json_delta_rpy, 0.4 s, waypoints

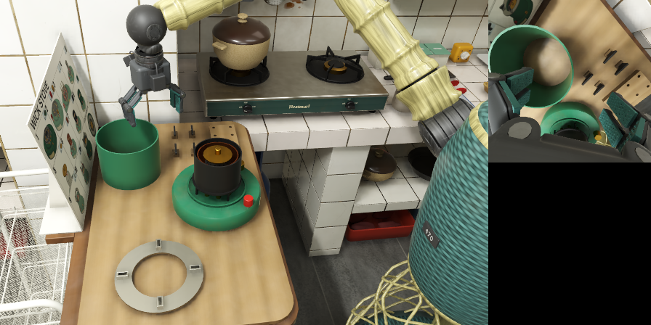R 785 -380 166, 0 0 -100, -91 -41 0, 112. Camera 756 587 800, -16 -76 -63, -98 16 6

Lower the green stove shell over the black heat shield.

{"arm": {"position": {"x": 1.7, "y": -2.2, "z": -13.0}, "rotation": {"roll": 0.0, "pitch": -0.1, "yaw": 0.0}, "grip": 0.64}}
